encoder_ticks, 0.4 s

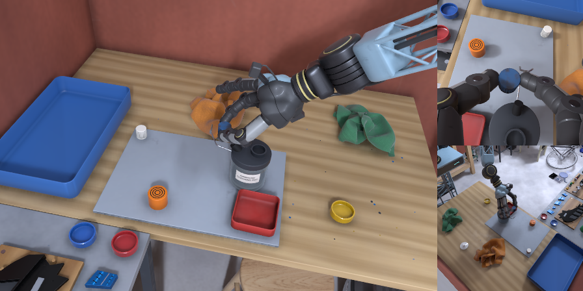R joints -56 49 -57 119 136 29 -21, 813 117 199, 74 2 -68, 10 -99 8, 24, tips 0 -26 175, 30 98 176, 0 21 177, -30 99 175. Torso joints 531. Camera 745 750 749, 10 -71 -69, -98 -19 6
1414,2601,1400,3406,3596,2379,1810,24,0,-26,175,30,98,176,0,21,177,-30,99,175,531

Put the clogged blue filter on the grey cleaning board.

1500,2650,1489,3232,3528,2287,1896,9,0,-18,173,30,98,175,0,10,173,-30,95,176,531
